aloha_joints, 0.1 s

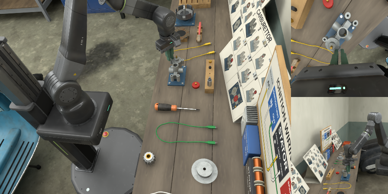R joints -47 43 87 0 50 93, 448 321 918, 0 0 -100, -72 -69 0, 8. Torso joints 480. Base. Camera 635 -521 1732, -25 57 -78, 97 19 -18
[-0.822, 0.744, 1.523, -0.004, 0.876, 1.631, 0.07, 0.480, 0.000, 0.000, 0.000]

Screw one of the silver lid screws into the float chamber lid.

[-0.820, 0.747, 1.514, -0.002, 0.884, 2.025, 0.00, 0.480, 0.000, 0.000, 0.000]
